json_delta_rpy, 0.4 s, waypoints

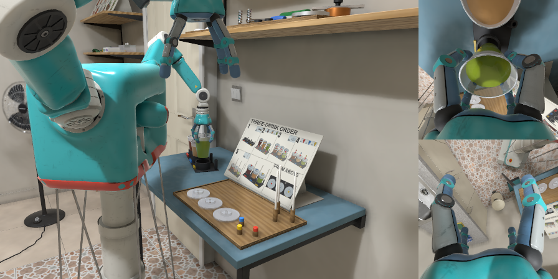R 301 -348 527, 0 0 -100, 54 84 0, 126, tips 0 -73 123, 72 0 123, 0 72 123, -72 0 123. L 192 622 154, 0 0 -100, 42 91 0, 72, tips 0 44 123, 43 0 123, 0 -41 123, -42 0 123. Base. Camera 374 -874 549, -10 96 -25, 99 10 0

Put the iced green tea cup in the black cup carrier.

{"right": {"position": {"x": -0.3, "y": -0.5, "z": -0.1}, "ring": {"ring_x": 0.1, "ring_y": 0.0, "ring_z": 0.0}}, "left": {"position": {"x": 0.0, "y": 0.2, "z": -4.1}, "rotation": {"roll": 0.2, "pitch": 0.1, "yaw": 0.0}, "grip": 0.45, "thumb": {"thumb_x": 0.0, "thumb_y": -7.6, "thumb_z": -0.9}, "index": {"index_x": -21.0, "index_y": -2.0, "index_z": -4.0}, "middle": {"middle_x": 0.0, "middle_y": 19.2, "middle_z": -3.8}, "ring": {"ring_x": 21.0, "ring_y": -2.0, "ring_z": -5.0}}, "base": {"forward": 0.0, "left": 0.1, "turn_left": 0.0}}
